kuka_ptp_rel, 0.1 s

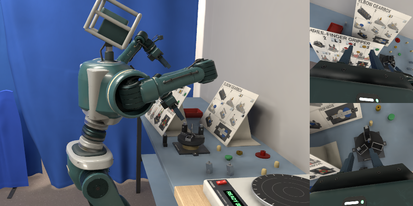R joints 106 6 -103 119 -109 95 128, 387 5 158, 55 -15 -82, -26 -96 0, 46. L joints 75 63 -29 125 -102 101 41, 443 279 371, 70 -12 -70, -17 -99 1, 50. Torso joints 408. Base. Camera -362 -1305 580, 41 88 -23, 91 -42 3

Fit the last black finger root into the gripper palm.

R: PTP_REL {A1 -1.27, A2 -3.40, A3 0.35, A4 -0.39, A5 0.73, A6 0.80, A7 2.88}
